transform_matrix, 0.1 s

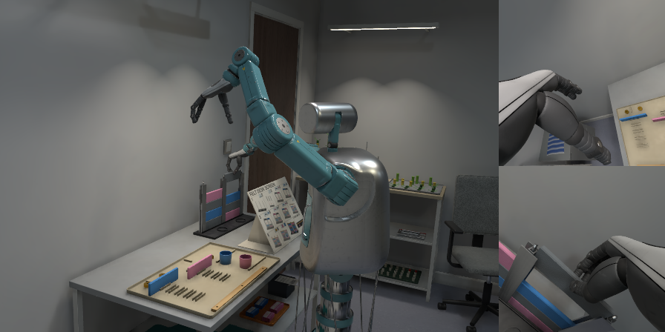R 488 -672 274, 13 2 -99, 93 -35 12, 4, tips 17 38 123, 21 58 124, 4 56 121. L 478 184 624, 0 0 -100, -100 0 0, 96, tips 15 12 123, 21 -106 124, 4 -106 125. Base. Camera 264 1648 750, 6 -98 -18, -100 -7 4
right matrix: 0.341 0.931 0.134 0.488 0.938 -0.346 0.017 -0.672 0.062 0.120 -0.991 0.274; gripper: 0.004; thumb: 0.017 0.038 0.123; index: 0.021 0.058 0.124; middle: 0.004 0.056 0.121
left matrix: 0.001 -1.000 -0.003 0.478 -1.000 -0.001 0.000 0.184 0.000 0.003 -1.000 0.624; gripper: 0.096; thumb: 0.015 0.012 0.123; index: 0.021 -0.106 0.124; middle: 0.004 -0.106 0.125
base: 0.000 0.000 0.000

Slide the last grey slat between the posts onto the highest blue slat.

right matrix: 0.341 0.931 0.133 0.488 0.938 -0.346 0.016 -0.672 0.061 0.120 -0.991 0.271; gripper: 0.000; thumb: 0.018 0.052 0.117; index: 0.021 0.050 0.121; middle: 0.004 0.051 0.119
